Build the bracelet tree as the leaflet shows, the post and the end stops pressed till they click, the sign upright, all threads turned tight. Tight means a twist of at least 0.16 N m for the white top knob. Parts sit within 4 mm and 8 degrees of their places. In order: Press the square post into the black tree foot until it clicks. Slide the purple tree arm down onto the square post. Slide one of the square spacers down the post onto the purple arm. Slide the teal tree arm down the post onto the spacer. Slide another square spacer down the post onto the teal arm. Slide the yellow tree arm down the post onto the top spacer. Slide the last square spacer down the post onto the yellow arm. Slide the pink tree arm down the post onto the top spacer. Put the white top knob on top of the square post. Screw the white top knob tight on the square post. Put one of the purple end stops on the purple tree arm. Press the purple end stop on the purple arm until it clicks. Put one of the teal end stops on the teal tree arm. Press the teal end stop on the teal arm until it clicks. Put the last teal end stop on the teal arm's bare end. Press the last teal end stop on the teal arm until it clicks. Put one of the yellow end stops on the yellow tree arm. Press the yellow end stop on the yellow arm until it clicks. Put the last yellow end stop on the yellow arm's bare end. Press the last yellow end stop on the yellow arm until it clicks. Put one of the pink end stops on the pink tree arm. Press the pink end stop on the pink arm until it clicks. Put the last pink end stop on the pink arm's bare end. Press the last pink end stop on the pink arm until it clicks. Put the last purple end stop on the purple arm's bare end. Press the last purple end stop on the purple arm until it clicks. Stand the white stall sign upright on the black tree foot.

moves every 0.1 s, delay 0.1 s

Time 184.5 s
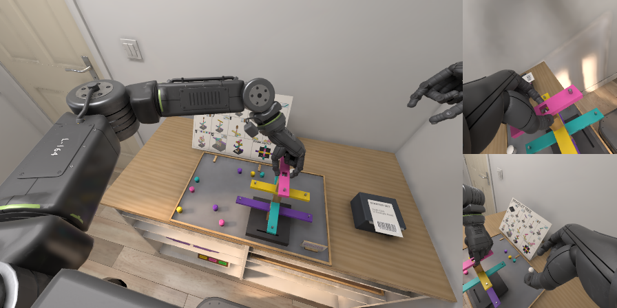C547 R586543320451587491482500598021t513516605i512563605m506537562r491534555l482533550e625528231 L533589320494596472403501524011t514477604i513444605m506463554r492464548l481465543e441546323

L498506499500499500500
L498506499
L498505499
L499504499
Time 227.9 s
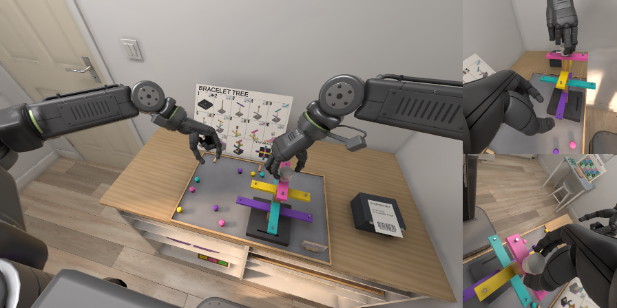C547 R533586319517598505407517468034t513516605i520562606m505563605r492534555l482533550e601530277 L486588332522587455409501458018t513481605i513439606m505464562r492466556l482467550e394547300

R501499498500446500500t500505500i500493500m500495500e470487519
R501499498500457500500t500505500i500498500m500495500e475488514
R501499498500474500500t499500500m500495500
R501499499500491500500t500505499i499494499m500499500
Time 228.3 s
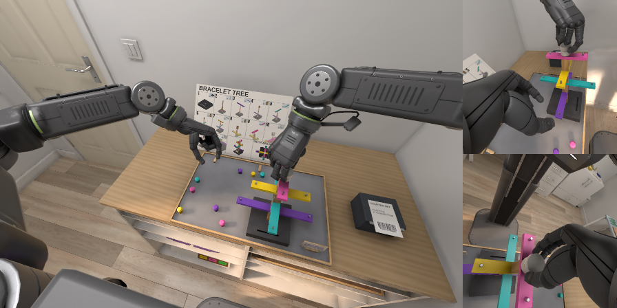C547 R533585319511599512433517427028t514518605i520559606m505559605r492534555l482533550e594526281 L486588332522587455409501458018t513481605i513439606m505464562r492466556l482467550e394547300

R501500499500509500500t500514496i499489497m500496498r500500498l500501499
R501500499500524499500t501522494i498487497m500493497l500500498
R501500499501540499500i498487496r500500497l501500498e515491486
R500500500501552499500m500492497l501500498
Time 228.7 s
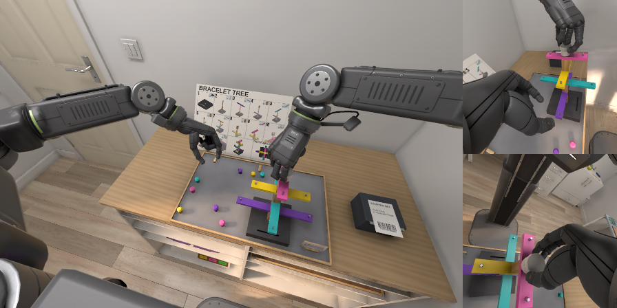C547 R533586319514598510422517439026t511519604i520557606m505558605r492534553l482533548e595525280 L486588332522587455409501458018t513481605i513439606m505464562r492466556l482467550e394547300

R500500500501560500500t504521494r500500498l501500498e517480478
R500500501500563501500t505523493i498487496m499491497r500500498l500500498
R501499501500564501500r500500498l500500498e506467477
R501499501501564501500r500500498l500500498
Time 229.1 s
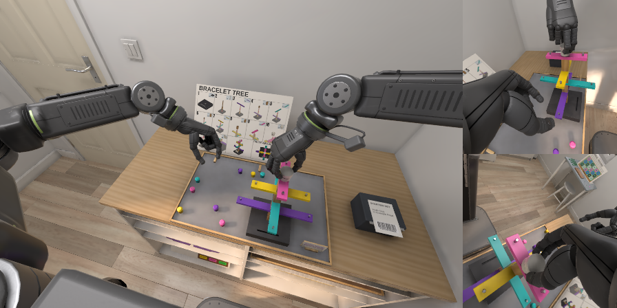C547 R533586319518598500402518494025t512519604i521557605m505558605r492534551l483533546e599520275 L486588332522586455409501458018t513481605i513439606m505464562r492466556l482467550e394547300

R502500500501564500500r500500498e492460480
R502500500501563500500e490468485
R502500499500563500500e491480492
R502500499500563500500r500501499l500501499e494492499
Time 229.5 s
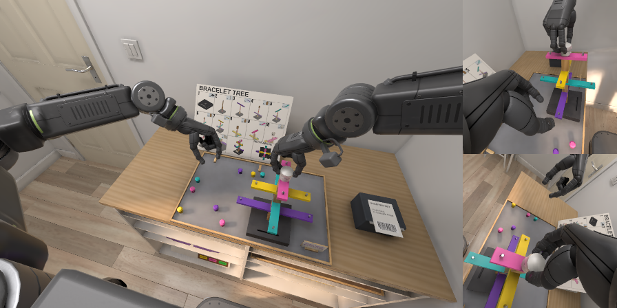C547 R534586319513598487429518568025t513520604i521557606m504557605r492534549l482533544e597506267 L486588332522586455409501458018t513481605i513439606m505464562r492466556l482467550e395548300

R502500500501564500500e490495505
R502500500501564500500
R502500499501564500500
R502500499501562499500r499501499l500501499e464484513
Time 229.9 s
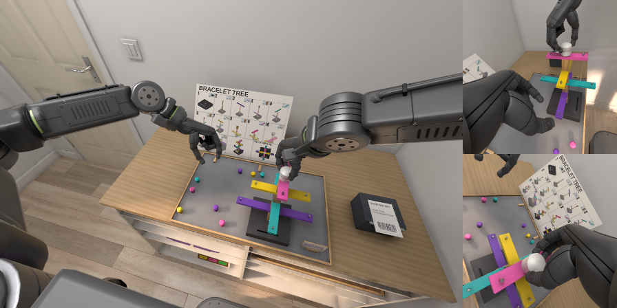C547 R533586319501598482492518598025t513520604i521557606m504557605r492534548l482534544e592503269 L486588332522587455409501458018t513481605i513439606m505464562r492466556l482467550e394547300

R502500499501555499500
R501500498500544499500
R501499498500528499500
hold
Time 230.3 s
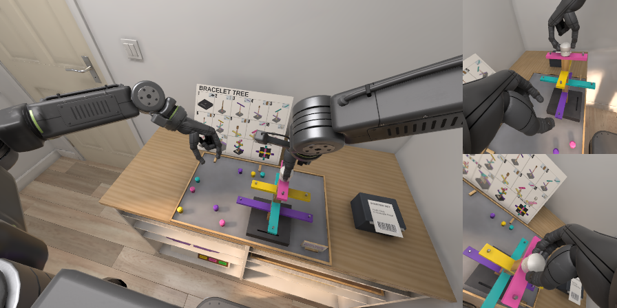C547 R534586319493598484541518590025t512520604i521557606m504557605r491535547l482535543e585499271 L486588332522587455409501458018t513481605i513439606m505464562r492466556l482467550e395547300

R501500499500505500500
hold
hold
hold
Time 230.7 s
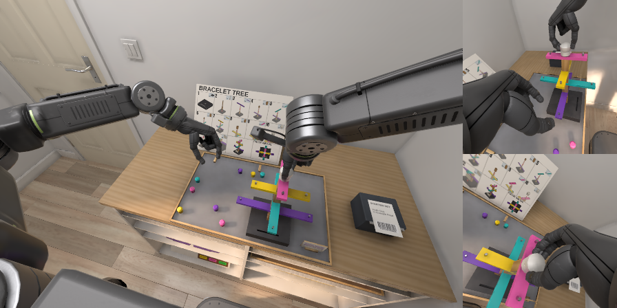C547 R534586319492598485547517586025t512520604i521557606m504557605r491535547l482535543e582499272 L486588332522587455409501458018t513481605i513439606m505464562r492466556l482467550e394547300

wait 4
R501501499500498500500t502512497i499493498m500496498
R501501499500495500500t499500500i500499500m500499500
R500500499500486500500t500499500i500501500m500501500
R500500499500475500500t500499500i500502500m500502500e514504495
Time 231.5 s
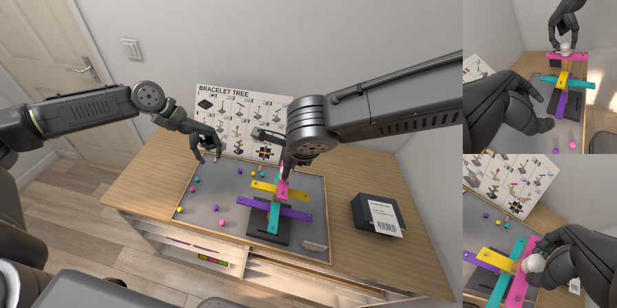C547 R534586320492598484544517588028t512517605i521558606m504558605r491535547l482535543e583499272 L486588332522587455409501458018t513481605i513439606m505464562r492466556l482467550e394547300

R500500498500460500500t500499500i500503500m500503500
R500499498500448500500t500498500i500503500m500503500
R500499498500441501500t500495500i500506500m500506501r500499503l500500502e535519490
R500499498500438501500t500497500i499505500m501504501l500499503
